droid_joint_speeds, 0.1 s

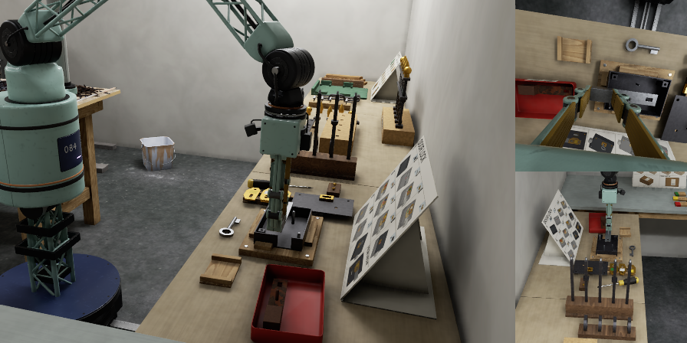R joints 22 58 73 -1 49 -21, 917 -359 874, -1 -1 -100, -1 100 -1, 51. Torso joints 150. Base. Camera 1087 -1349 1362, -20 91 -35, 97 23 4

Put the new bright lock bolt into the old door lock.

[-0.08, 0.08, -0.04, 0.00, -0.04, 0.08, 0.76, 0.000, 0.000, 0.000, 0.00]
